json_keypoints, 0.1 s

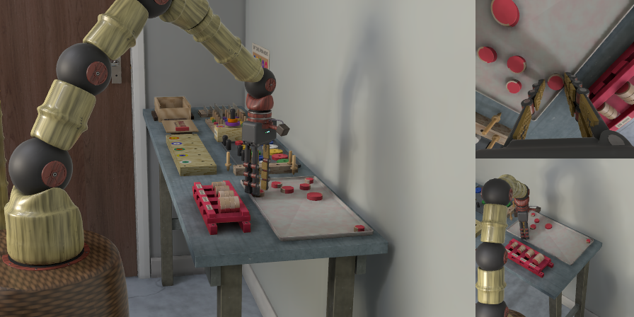R 641 133 34, 0 0 -100, -93 -37 0, 41. Base. Camera -275 -1408 600, 47 84 -27, 88 -48 1
{"arm": {"points": [640.7, 133.1, 154.4, 669.3, 144.1, 34.4, 612.2, 121.7, 34.4]}, "base": [0.0, 0.0, 0.000]}

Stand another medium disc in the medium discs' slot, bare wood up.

{"arm": {"points": [650.9, 137.0, 153.7, 679.3, 148.0, 33.7, 622.2, 125.6, 33.8]}, "base": [-0.1, 0.0, 0.000]}
